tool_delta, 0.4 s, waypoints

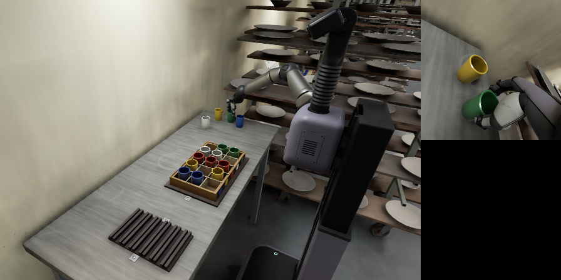R 155 636 1434, 0 100 0, -31 0 95, 42, tips 13 12 105, 20 66 106, 5 66 105, -8 34 53. Base. Camera 696, 2 50 86, 100 -4 0

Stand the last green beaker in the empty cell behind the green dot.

R500499495499500500485t500513498i500494499m500493498r500500495 B500500500
